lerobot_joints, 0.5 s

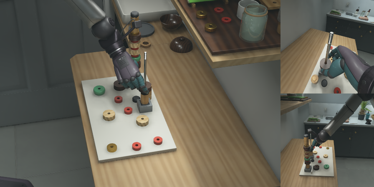R joints -38 54 -17 92 116 -31 -15, 645 142 114, 45 17 -87, 36 -93 0, 24, tips 15 18 124, 15 70 125, 7 45 63, -10 42 56, -22 41 51. Torso joints 767. Base. Camera 815 -1091 1061, -12 78 -62, 99 15 1
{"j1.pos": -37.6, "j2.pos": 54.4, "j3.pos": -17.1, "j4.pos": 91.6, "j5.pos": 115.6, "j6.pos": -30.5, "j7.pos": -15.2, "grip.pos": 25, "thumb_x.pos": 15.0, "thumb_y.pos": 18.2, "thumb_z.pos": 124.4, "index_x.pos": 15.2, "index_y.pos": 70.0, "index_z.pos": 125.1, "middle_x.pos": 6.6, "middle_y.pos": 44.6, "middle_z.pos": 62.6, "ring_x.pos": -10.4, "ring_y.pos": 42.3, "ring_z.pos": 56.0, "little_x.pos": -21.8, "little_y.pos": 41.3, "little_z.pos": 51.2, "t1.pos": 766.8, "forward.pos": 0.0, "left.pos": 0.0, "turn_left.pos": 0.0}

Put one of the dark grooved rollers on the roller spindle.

{"j1.pos": -38.2, "j2.pos": 56.7, "j3.pos": -17.9, "j4.pos": 90.9, "j5.pos": 115.0, "j6.pos": -29.5, "j7.pos": -13.2, "grip.pos": 10, "thumb_x.pos": 15.9, "thumb_y.pos": 34.2, "thumb_z.pos": 121.3, "index_x.pos": 17.2, "index_y.pos": 54.4, "index_z.pos": 121.2, "middle_x.pos": 6.5, "middle_y.pos": 44.6, "middle_z.pos": 62.5, "ring_x.pos": -10.6, "ring_y.pos": 42.5, "ring_z.pos": 55.7, "little_x.pos": -21.4, "little_y.pos": 41.3, "little_z.pos": 51.2, "t1.pos": 766.8, "forward.pos": 0.0, "left.pos": 0.0, "turn_left.pos": 0.0}
